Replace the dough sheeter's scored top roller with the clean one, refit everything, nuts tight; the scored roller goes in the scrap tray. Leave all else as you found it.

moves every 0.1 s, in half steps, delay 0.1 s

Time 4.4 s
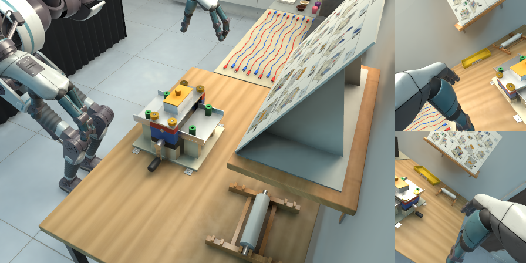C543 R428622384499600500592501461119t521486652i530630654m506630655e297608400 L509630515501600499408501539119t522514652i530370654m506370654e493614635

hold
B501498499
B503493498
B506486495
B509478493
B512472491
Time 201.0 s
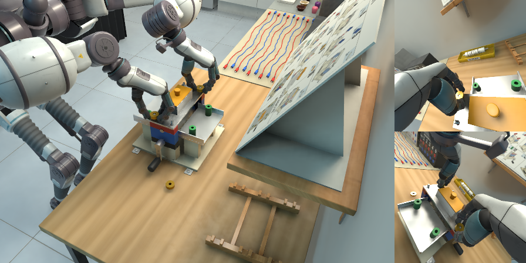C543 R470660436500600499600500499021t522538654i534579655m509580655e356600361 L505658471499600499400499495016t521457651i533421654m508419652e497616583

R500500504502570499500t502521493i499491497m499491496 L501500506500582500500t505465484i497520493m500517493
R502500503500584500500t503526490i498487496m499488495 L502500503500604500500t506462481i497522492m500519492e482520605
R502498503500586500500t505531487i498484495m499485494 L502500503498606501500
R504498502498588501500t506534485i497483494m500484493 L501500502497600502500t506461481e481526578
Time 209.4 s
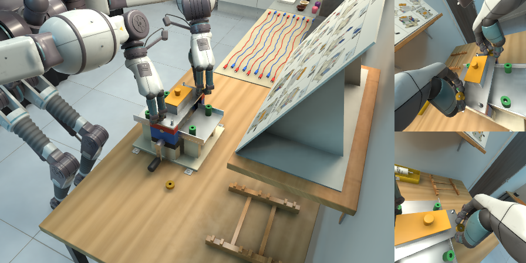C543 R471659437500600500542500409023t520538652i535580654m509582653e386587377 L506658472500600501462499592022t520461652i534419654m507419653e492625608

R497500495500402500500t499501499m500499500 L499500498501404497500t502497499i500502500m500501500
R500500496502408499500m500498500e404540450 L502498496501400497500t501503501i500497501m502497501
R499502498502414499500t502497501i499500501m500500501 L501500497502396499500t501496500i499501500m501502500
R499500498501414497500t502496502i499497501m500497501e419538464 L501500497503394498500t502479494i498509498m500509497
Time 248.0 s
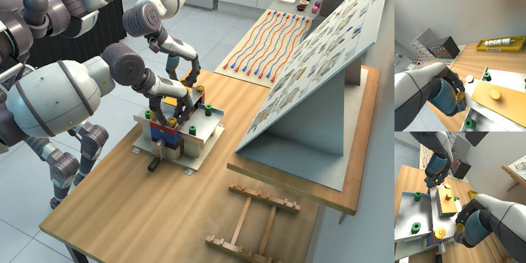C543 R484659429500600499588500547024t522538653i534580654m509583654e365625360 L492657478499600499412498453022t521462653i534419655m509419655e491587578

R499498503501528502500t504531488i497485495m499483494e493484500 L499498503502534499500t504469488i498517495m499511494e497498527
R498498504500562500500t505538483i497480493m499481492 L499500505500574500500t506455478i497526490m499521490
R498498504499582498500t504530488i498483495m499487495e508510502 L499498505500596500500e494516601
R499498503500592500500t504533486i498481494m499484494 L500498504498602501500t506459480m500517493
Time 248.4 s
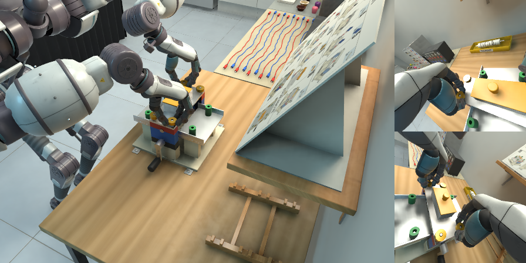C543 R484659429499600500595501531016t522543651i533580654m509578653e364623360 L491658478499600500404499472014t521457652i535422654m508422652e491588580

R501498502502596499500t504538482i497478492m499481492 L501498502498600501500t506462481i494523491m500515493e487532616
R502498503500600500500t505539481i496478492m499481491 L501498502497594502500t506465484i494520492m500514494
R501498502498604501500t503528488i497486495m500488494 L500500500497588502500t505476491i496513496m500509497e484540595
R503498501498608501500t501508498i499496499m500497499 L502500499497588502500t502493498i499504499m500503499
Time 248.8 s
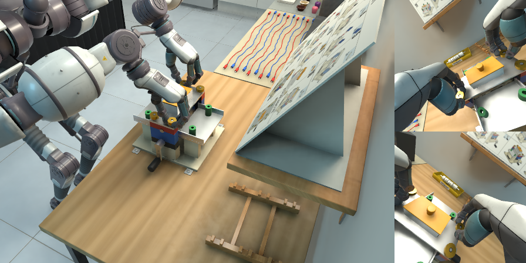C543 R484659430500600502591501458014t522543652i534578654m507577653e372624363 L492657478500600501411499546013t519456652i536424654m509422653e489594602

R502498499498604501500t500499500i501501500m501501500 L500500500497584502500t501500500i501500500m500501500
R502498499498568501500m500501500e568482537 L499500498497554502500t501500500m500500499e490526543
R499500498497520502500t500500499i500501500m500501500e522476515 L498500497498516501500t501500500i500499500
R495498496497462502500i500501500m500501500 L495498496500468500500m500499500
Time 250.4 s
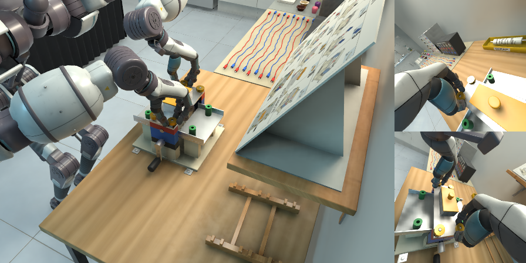C543 R484659429500600499586500551017t522541652i534579655m508578653e366629360 L492657477499600500415499448020t522461653i534420655m509420655e491587574

Rt504535485i497480493m499484493 Lt503470488i498517494m499513494
Rt503528489i497483495m500486495 Lt505461483i496522492m498517492
R499498503498514501500t503529488i497483494 L501498502500518500500t504469487i496519493m499513494
R499498503498546501500t502523492i497487496m500489496e492478498 L501498502501556502500t503473489i497517494m500510496e497502555
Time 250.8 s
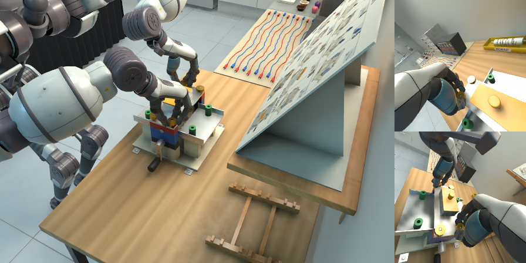C543 R484659429500600500586500551015t522542652i534577654m508578653e366629360 L491658477500600500415500448014t522457652i534421654m508423653e491587573

R499498503500574500500t501518494i497489497m500492497e497484499 L500500504499588503500e493508592
R499498503500588500500i497490497 L500500504498600501500t504471488i497518494
R501500502500592500500t501518494 L501500502498602501500m500511496e490532614
R501500502500594500500t501517494 L501500502498596501500t503474490i497517495m500510496
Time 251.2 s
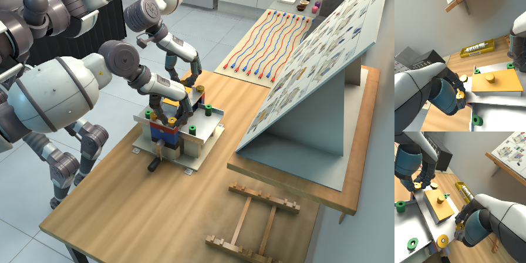C543 R484659430499600501599501510016t522542652i534578655m508578654e366627360 L491657478499600501400499495014t522457652i535422654m509423653e490589588

R500500500500600500500 L501500502497590502500t503475491i497516495m500509497e484538600
R500500500498604501500t500510497i499494498m500495498 L500502500497586502500t502486495i498509497m500505498
R500500500498606501500t500501500i500499500m500499500e599476547 L499502498497588502500t500499500i499501500m500501500
R500500500497594502500t500499500i499500500m500501500 L499500498497578502500t501500500i500499500m500500499
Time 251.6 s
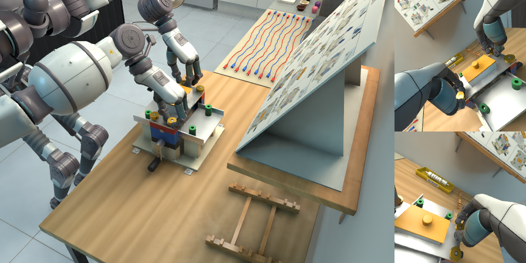C543 R484659430500600502578501437017t523541652i534578655m508578653e378622365 L492657479501600501422500562016t521458652i534421655m509422653e488596607

R499500498497554502500i500501500m500501500e556474532 L497500499497544502500t501500500m500499500
R499500498498504504500t500500499m500501500 L496500498498500504500i500499500
R495498496499448503500t500499500i500501500m500501500e451490475 L495500496499456503500t500500499m500499500e504478472
R495500496500410500500t500498500i499503500m500504500 L495498496500426500500t500502500i500497500m500497500
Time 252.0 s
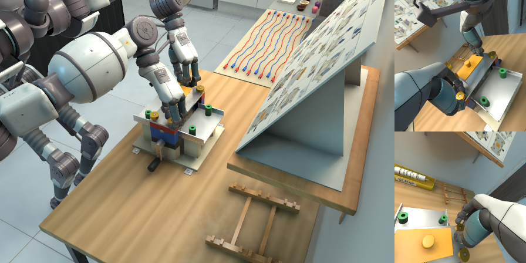C543 R485659430500600500559500419021t522539652i534580655m508580654e388618370 L492657479500600500437500577019t521460652i534420655m508420653e486602615

R495498496500394500500e404520454 L498498497501414497500t501503500e513454427
R498500497500394500500m500501500 L499500498501412497500i500497499
R501498497502398499500m500499500e426524472 L502500499503408498500i500500499e515454399
R501502497502402499500m500498500 L502500499503404498500t500499500i500501500m500501499
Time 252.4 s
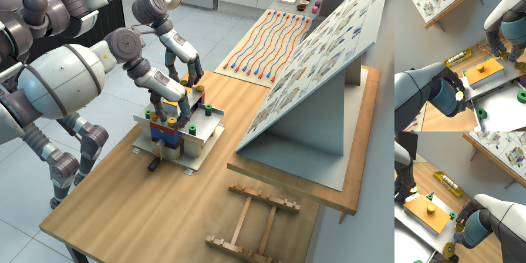C543 R484659429499600499595501468026t522537653i534583655m508583654e373621363 L491657478499600499407500537025t521462652i534417655m508417654e489594603

R499500498503408498500t499501501i500498500m501499501 L501498497503400498500t500499501i499503501m501498501e510462381
R501502497503410498500t499502501m501501501 L501500497503396498500t500498501i499504500
R502500499503422498500t499503500 L502498499503408498500t500501500i499501500e496464398
R502502499502456499500t500505498i500495498m500496498 L502500499505446497500t501489496i499506498m499506498
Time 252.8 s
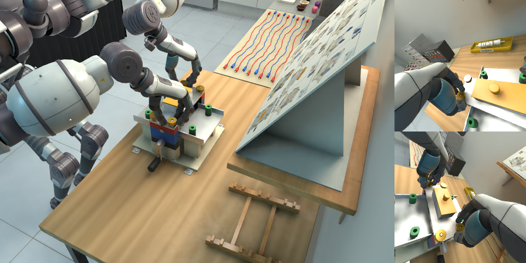C543 R484659429499600499592501539024t522538653i534582655m509582655e365626360 L491657478499600498407498462024t522461653i534419655m509415654e491588582

R500500500502498499500t502520493i499487496m499489496 L501498502503494498500t503473490i498514496m499514495
R498498504500542500500t504535485i497480493m499482492 L499500505502548499500t505461483i497520493m499519492e497500543
R498498504500572500500t506541480i496476491m499481491 L500498507500586500500t503470488i498516495m500513495
R500496504500586500500t504534485i497479493m499485494 L501498506500602500500t504467485i498518493m499513494e493522608
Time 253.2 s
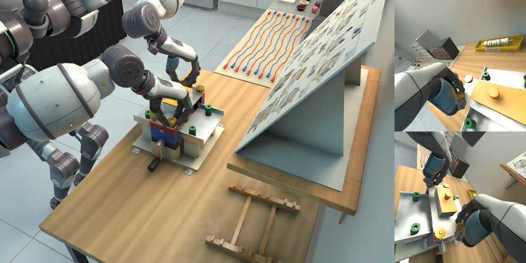C543 R484660429499600500595501533016t522543652i534580654m509578653e365627360 L491658477499600500405500469015t522457652i533421654m509421653e490585577

R500496504500590500500i497478493m499484494 L500500504498602501500t505462481i497521492m499516493
R502496503500596500500t504536483i496477492m499482493 L502500503497596502500e486538612
R501498502500600500500m500482492 L504500502497588502500t505460480i496524491m500519492
R503498501500604500500t502521492i497489496m500491496 L503498501497586502500t503477491i498514496m500511496e484542592
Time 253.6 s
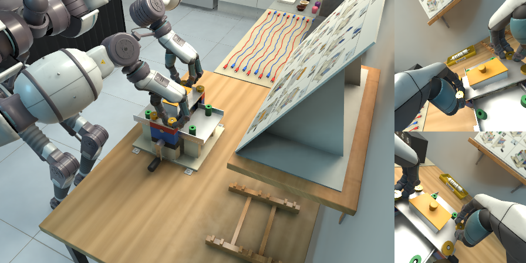C543 R484660430499600501595501469014t522543652i535578654m507577653e370623362 L491658478500600501407499536014t522456651i534421654m508421652e489591598

R503498501498608501500t500502500i500499500m501500500 L502500499497588502500t500498499i500501500m500501500
R503498501497596502500t499500500i501501500m500501500 L502500499497578502500t501500500i500499500m500499500e487538565
R502498499497554502500m500501500e555480531 L502500499497544502500t501500500i500499500
R499498498498502501500t500501499i500501500m500501500 L498498497498502501500i500499500m500499500e501512506
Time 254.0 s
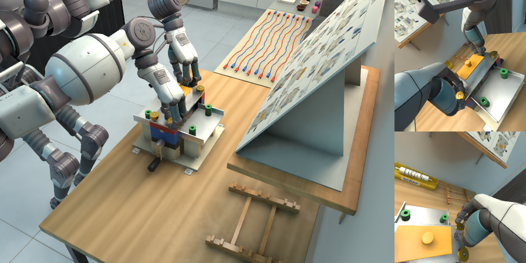C543 R484659430500600501555501416018t521540653i535579655m508579654e387620369 L492657479500600501440499580018t522459652i535420654m508420653e486599614

R497498495498448501500t501501499i500501500m500501500e451492475 L495498496500456500500t500499499i500499500m500498500e514512476
R497498495498410501500t501499499i500503500m500503500 L497498495500426500500t500499499i500498500m500498500
R497498495500394500500e406516458 L500498496501414497500i500499500
R498500497500394500500m500501500 L498498497501414497500
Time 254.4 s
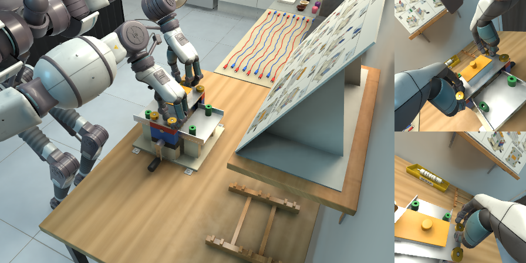C543 R484659430499600500583501444022t522539652i536582655m508581654e381618367 L492657478499600500418499557021t522460652i535418654m508418653e488600610

R498500497502400499500i499500500m500499500 L501500497502410496500e516458400
R501500497502406499500t500499500 L502500499503406498500e513458391
R501500497503410498500t500498502i498496500m501499501 L502500499503402498500t500506501i499502500m501497501e504446384
R501500497503412498500t500499502i499495500m501502501 L502498499503398498500t500506502i499499501
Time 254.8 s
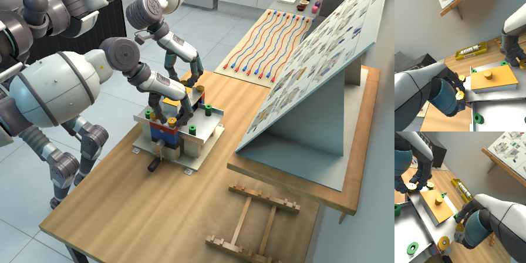C543 R484659430499600498600502509023t522538652i535582655m508581654e367623361 L491657478499600499400499498021t522459651i535418654m508417653e491593593

R501500497503422498500t500501501i499495500 L502498499505404497500t501489498i498507498m501505499e496458394
R502502499502454499500t500503499i499497499m500497499 L500500500505442497500t503469489i497516495m500515495
R500502500502492499500t502518494i498490496m500489496 L501498502502490496500t505457479i497523491m499521491
R498500504500536500500t504533486i497481493m499482492 L500498504502544499500m499517493e496496541
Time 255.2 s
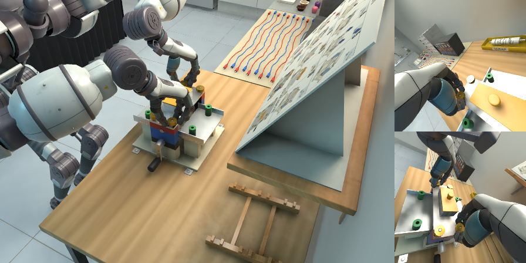C543 R484659429500600499587500549021t522539653i534580655m509581654e366627360 L491658477499600500414499449017t521458652i533420654m509420652e490586574

R498500504501568502500t506542480i497475491m499480491 L501498506500582500500t507460481i497523492m499517493
R498498504500586500500 L503498505500600500500i496523492e493516611
R499498503500592500500i496475491 L502498503498602501500t508461481
R502498503500596500500t504538481i495478491m500481491 L502498503498598501500t508462481i496522492m500515494e487538614
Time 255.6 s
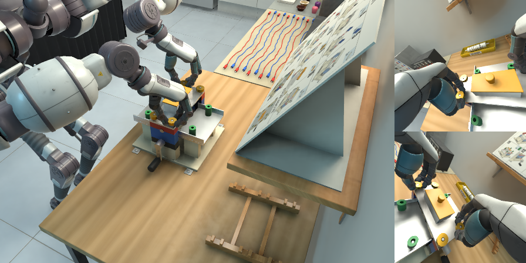C543 R484660429499600500600501504014t523543651i536577654m508578653e365624360 L491658478500600501400500502014t520457651i535422654m508422652e490587587

R504498502500600500500t503534485i495480493m500483493 L503500501497590502500t508465484i496520493m500513495
R504498502500604500500t502521492i497488496m500490496 L502500499497586502500t504479492i497512496m500508497e485542594
R503498501498606501500t500504499i499498500m499498500 L502500499497588502500t501496499i499502499m500502499
R503498501498598501500t500501500i500501500m499500500 L501500497497582502500t501500500i500499500m500500499
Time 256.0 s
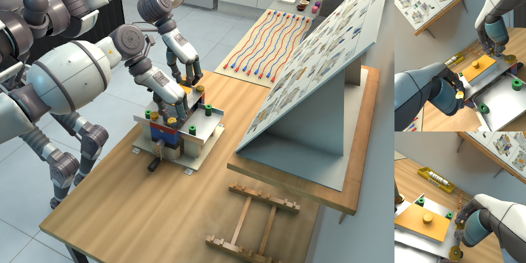C543 R484660430500600502579501439015t523542652i536577654m508578653e377620365 L492658479500600501421499561015t519457651i534421654m507422652e487595607

R502500499497560502500t500500499m500501500e560484532 L499500498497548502500t501500500m500499500
R499500498497510502500t500501499i500501499e512476509 L498498497498506501500i500499500
R497498495498452501500t501501499m500501499 L495498496500460500500t500499499i500499500m500499500e511504475
R495496496500412500500t501499500i500504500m500504500 L495498496502428499500t500501499i500497500m500497500
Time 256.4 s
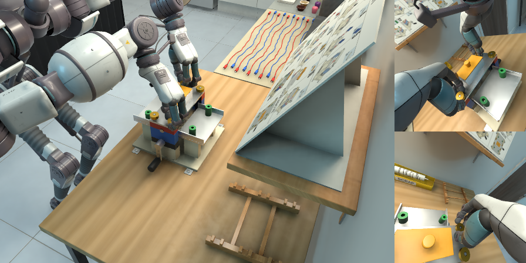C543 R484660430500600501555501416019t522539652i536579654m508579653e388617370 L492657479500600500440500580019t519460652i534420654m507421652e486600615

R497498495500396500500e407526455 L498500497502414499500i500498500
R498500497499394498500t500499499m500501500 L501498497501414497500i500499500
R499500498502400499500i500500501m500499500e425524470 L502500499501410497500t502505502i499499501m502496502e515458403
R501500497502406499500i500499500m500498500 L503500501503406498500t502501501i499501500m502498501
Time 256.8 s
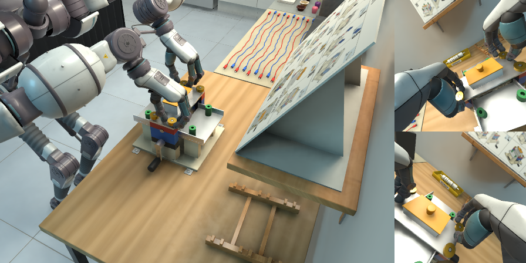C543 R484659430499600499597501475023t523539651i536583654m508582653e373620363 L491657478499600499405499532023t519461651i534418654m507417653e489597603

R501498497502410499500t498497502i498498500m501500501 L502498499503402498500t503488497i498507498m501505499e505448381
R500504496502412499500t498498502i498495500m501501501 L502500499505398497500t504470490i498516495m499515495e502456381
R502500499503418498500i498495500m501502501 L502498499505402497500t506459481i497523492m499521492e495454392
R502500499503446498500t500503501i499500500 L501498502505434497500m499516493
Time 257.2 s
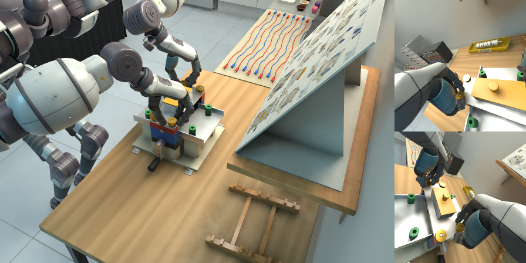C543 R484659429500600498593501536025t521536653i535581655m509582654e365624360 L491658477499600499406498465016t522457651i534419654m508421652e491589582

Rt501503500i499496499m500498500 Lt505461481i497523492m499517493
Rt502517495i498489497m500491497
Rt504532487i497480493m499483493 Lm500516493
Rt506542479i496474490m499480490
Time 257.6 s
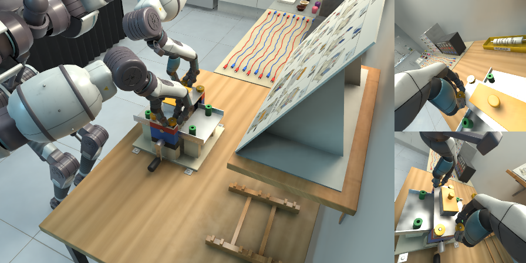C543 R484659429500600500586500551019t522540653i534580655m509580654e365627360 L491658477499600500415499447013t522456651i535421654m507423652e491586573

R499498503501518502500t505535484i497478492m499485493 L502498503499520498500t504464483i495520493m500513494e497494523
R499498503501550502500t504529488i497480493m499487495 L503500505500560500500t504466485i495519494m500513495
R500498504500574500500t502525490i497482494m499488496 L501500506500590500500t503468486i496518494m500512495e496512593
R500498504499584498500t502526490e512486505 L501500506498600501500t503469486
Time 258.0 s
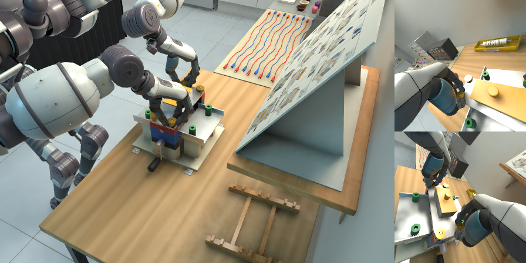C543 R484660429499600501595500531015t522543652i535578654m508578653e365626360 L491658477499600500404499471014t523456651i534421654m507422653e490586578

R501498502500588500500 L503500505498598501500t502470487i497518493m501511495
R501498502500594500500 L502502503498594501500t502472488i497517494m501510496e488538611
R501498502498600501500t502524491i496484495m501489496 L503502501498588501500
R501498502498604501500t501514496i498492498m500494498e586470536 L503500501497586502500t501484495i498509498m500506498
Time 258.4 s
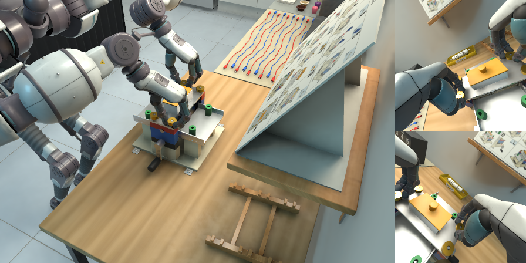C543 R484660430500600501595501469015t522542652i535577654m508578653e369623362 L491657478500600501407499536014t522456651i534421654m508422653e489591599

R503500501498606501500t500501500i500499500m500499500 L502502499497588502500t500498500i500501500m500501500
R502500499498594501500t500500499i500500499m499500500e593476548 L502502499497578502500t501500500i500499500m500500499e486536564
R500500500497554502500t500500499i500501500m500501500e555478531 L499502498497544502500m500499500
R499498498498504504500i500501500m500501500e506476506 L498500497498502501500t501500499i500499500e501514506
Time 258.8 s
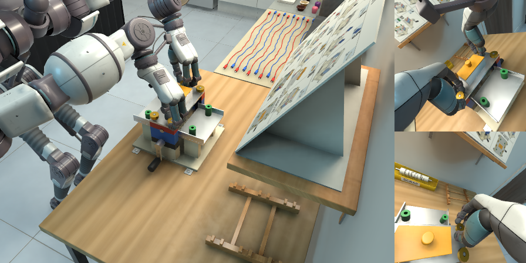C543 R484659430501600501560501420018t522540653i535578655m508578654e386618369 L492657479500600501436499577017t522459652i534420654m507421653e486599614

R497498495499448503500t501500500i500501500m500501500e454492476 L495498496500458500500i500499500m500499500e515516475
R497498495498410501500t500498500i500503499m500503499 L498500497502426499500t500500499i500497500m500498500
R497498495500394500500e404524454 L498498497501414497500i500498500e518468427
R496500498500394500500i500502500 L498498497501414497500m500499500
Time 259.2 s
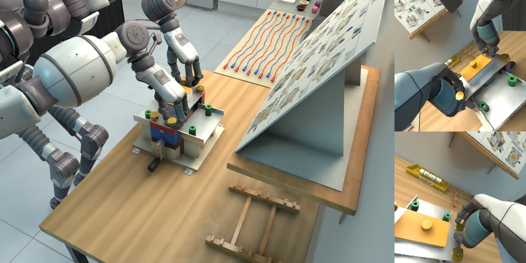C543 R484659430499600499583500444023t522538652i535581654m508581653e381617367 L492657478499600500418499557022t522460652i534417654m507419653e488601610

R498498497502400499500m500499501e425526470 L501498497501412497500i500501500
R499500498502406499500t500499500 L502500499503406498500i500502500m500501499e514458392
R501500497503410498500t499499501i498501500m501501501 L502500499503402498500t499503502m502497501e504446384
R501500497503412498500t499501501 L501498497505398497500t499502502i499499500
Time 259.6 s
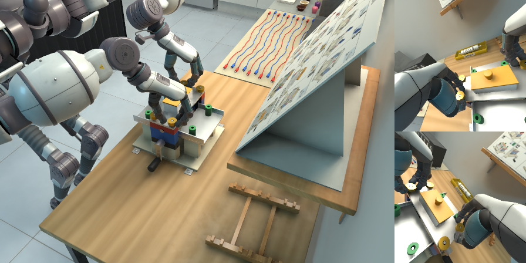C543 R484659430499600499600502508024t522537652i535582654m508581654e367621361 L491658478498600499400498498022t522460651i534418654m507418653e491594593

R501502497503420498500 L502498499505406497500t501491498i498507498m501504499e495458392
R502502499502452499500t500499500 L502500499505442497500t503471489i498516495m499515495e491458436
R501502502502492499500t501511497i499494499m500494498 L501498502502490496500t505458479i497524492m499522491e487464482
R499498505500536500500t503527490i498485496m500486495 L499498505502542499500t506460480
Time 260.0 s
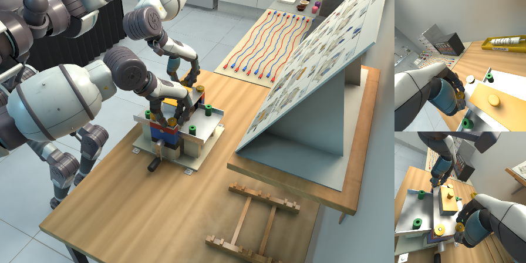C543 R484660429500600500587501549025t521538653i533583654m509583654e365626360 L492658477499600500414499449016t521458651i534421653m508421652e490585574

R499496505500566500500t505540482i498478493m499480492e497492499 L500498504500580500500t506460480i497522492
R500498504500584500500t505536483e516514504 L501498506498600501500t506461481i496523492m499518493
R500498504502592499500t506540480i497478492m499481491 L502498503498604501500
R502496503500598500500t506539481 L502498503498600501500t507462481i496521492m499517493
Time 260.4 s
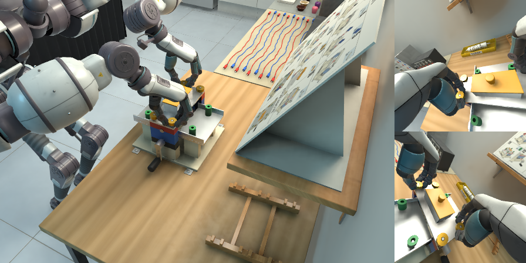C543 R484660429499600500600501505015t522544651i535579654m508578653e365626360 L491658478500600501400500501014t521456651i534422654m508422653e489586587

R504496502500602500500 L501500502498592501500t507464484i497520493m500515494
R504498502498604501500t502524490i498487496m500489495 L501500502497588502500t504478492i498512496m500509496e485546594
R503498501498606501500t500505499i500498500m500498500 L500500500497588502500t501496499i499502500m500502500
R503496501498598501500t499500500i500501500m500501500e595478549 L500500500497580502500t500501500i499499500m499500500
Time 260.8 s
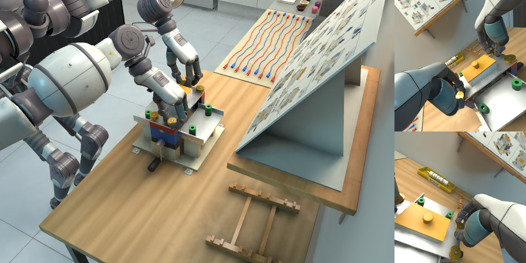C543 R484660430500600502579501439015t523543652i535579654m508577653e378624365 L492658479500600501421499561015t520457652i535422654m508421653e488595607

R502498499496560500500t499500500m500501500e558474531 L499500498497548502500i499499500m500499500
R501498497496510500500t500501499i500501500m500501500 L499500498498506501500i499499500
R497498495498454501500t501501499i500501500m500501500e457490478 L496498498500460500500t500500499i500499500m501499500e504480475
R497498495499414503500t501501499i500502500m500502500 L497498495500428500500t500501500i500497500m500497500
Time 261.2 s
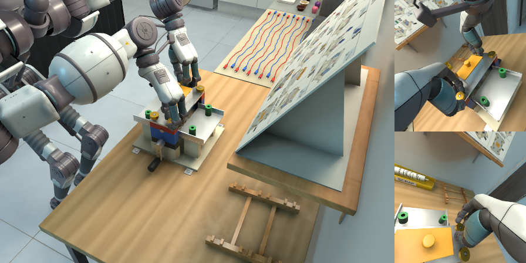C543 R484660430500600500558500418020t522540652i535581654m508579653e389620370 L492658479500600500437500578019t520460652i534420654m508420653e486601615

R497496495500394500500i500501500e405516456 L498498497502414499500t500501499e513454427
R498498497500392500500i500499500m500500499 L501498497502414499500m500499499
R500500496502398499500t500502499i500498500m500499500 L502498499502410496500i500501500e514456401
R501500497502404499500i500497500 L502500499502404496500t501504502i500499500m501497501e513456391
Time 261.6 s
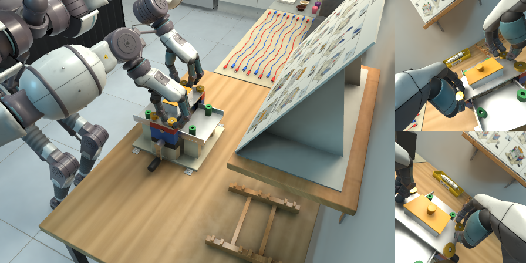C543 R484659430498600499594501467022t522540652i535582654m508581653e373622363 L491657478499600499408499539023t520461651i534417654m508417653e488593603

R501500497503408498500t499494502i499501501m501500502 L502498499503398498500t502493499i499505499m501503500
R501500497503410498500i499501500m501503501 L501498497503396498500t504476492i498513496m500511496e506470379
R502502499503420498500t500511498i498493498m501495498 L502500499505404497500t506460482i497522493m499520492
R503502501502454499500t503532489i497483495m500485494e503510501 L502498499505442497500t506462482i497522492
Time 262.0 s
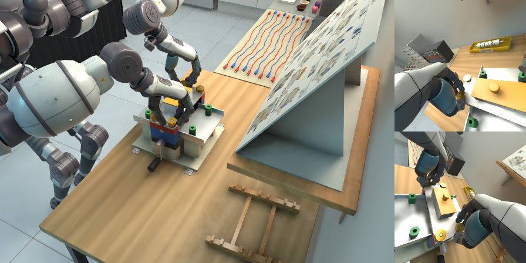C543 R484659429499600499593501538026t522536653i534582654m509582654e366627360 L491658478499600498407498464017t520457651i534419654m509421652e490587582

R501500502502494499500t506544479i497476491m499478490 L501498502503490498500t507462482i497524492m499516494
R499498503500538500500t505541480 L501498506502544499500t507462482m500516494e498500540
R499500503501570502500t505539482i497477492m499482492 L503500505500582500500
R500498504500586500500t502532486i496482494m499485494e511490503 L503500505500600500500i495522492m500517493e493520608
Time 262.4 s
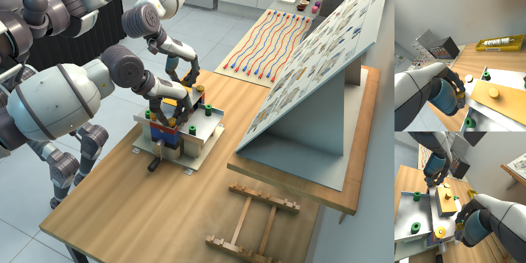C543 R484660429500600500594501534014t523543651i535578654m508578653e365628360 L491657477499600500405499467013t522456651i536421654m508422652e490586577

R502498503500590500500t503535484i495480493m500483493 L503502505498602501500
R502500503500594500500t503536483i495480493 L504502502497596499500t505465484i495520493m500515494e486536612
R503500501500600500500t502533485i496481493m500484493 L503502501496590500500t504468485i496519493m500514494
R503500501500604500500t501520493i498489497m500491497e583472535 L502502499498586501500t502480493i497511497m500508497e487544589
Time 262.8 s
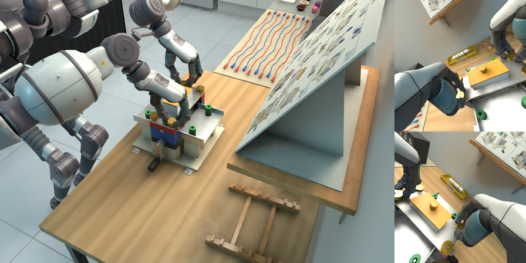C543 R484660430499600501596501472015t524543652i534578654m508578653e370625362 L491657478500600501406500535013t522456651i535421654m508422653e489592598

R503500501498608501500t500504499i500498499m500498499 L502502499498588501500t500496499i500502499m500502499e484542581
R502500499498598501500t499500500i500501500m500501500 L501502497497580502500t500500499i500499500m500499500
R503500498497560502500t499500500e560482532 L502502496497548502500t500500499
R502500496497510502500t500500499i499501500m500501500e511478507 L502502496498506501500i500499500m500499500
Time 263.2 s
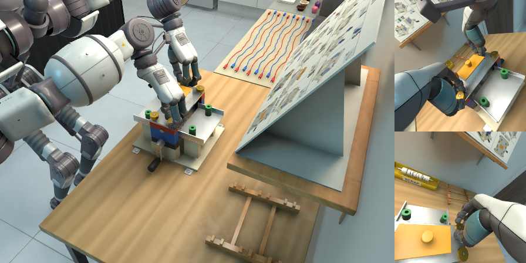C543 R484659430501600502556501417019t523540653i535580654m508579653e387621369 L492657479500600501439500580017t521458651i535420654m507421653e486599614

R500498496498454501500i500501500m500501500 L500500496500460500500t500499500
R498498497498414501500t501500499i500503500m500503500e421506460 L498498497500428500500t500499500i500498500m500498500e509464448
R497500495498396501500i500502500 L500500496502414499500i500499500
R497498495500392500500i500500499 L500498496501414497500t501499499i500501500m500499499e513454416
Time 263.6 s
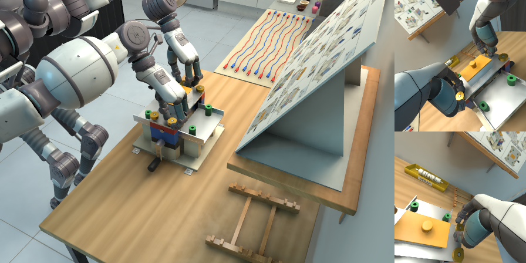C543 R484659430499600499581501442022t524539652i535582654m508581653e382620367 L492657478499600500419499558021t521460652i535418654m507419653e487598611

R500500496502398499500i500498500m500499500 L502500499501410497500i500501500
R502500496503404498500m500498500e441524479 L503498501502402496500t501498499e512456389
R501500497503408498500t498495501i499503501m501500501 L503498498503398498500t500506502i498501500m502496502
R500500496502410499500m501498501 L502498496505396497500t501501502i498502500m502498502e506466379
